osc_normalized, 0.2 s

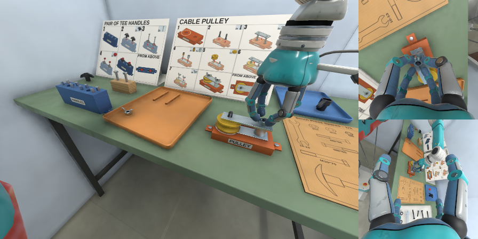R 297 -252 317, 24 88 -40, 97 -24 4, 126, tips 0 -73 123, 72 0 123, 0 72 123, -72 0 123. L 447 36 72, 0 1 -100, -86 -52 0, 20, tips 0 17 123, 17 0 124, 0 -17 123, -17 0 123. Base. Head 35 34. Camera 150 51 223, 68 48 -56, 57 -82 0

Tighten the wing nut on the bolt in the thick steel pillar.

[0.000, 0.000, 0.000, 0.000, 0.000, 0.000, -1.00, 0.000, 0.000, 0.000, 0.000, 0.000, 0.000, 0.000, 0.000, 0.000, 0.000, 0.000, 0.000, -0.014, 0.040, 0.135, -0.010, -0.006, 0.060, 0.67, 0.000, 0.000, 0.000, 0.000, 0.000, 0.000, 0.000, 0.000, 0.000, 0.000, 0.000, 0.000, 0.000, 0.000, 0.000, 0.000, 0.000]
